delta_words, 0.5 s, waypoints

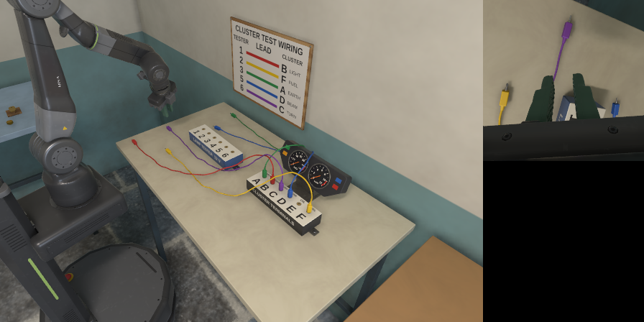R -301 624 1108, -3 93 37, 49 -31 82, 20. Base. Camera 761, -1 62 78, 100 2 0

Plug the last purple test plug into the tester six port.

R left 10 down 89 away 56 tipaway 4 cw 17 tipleft 31 B500500500
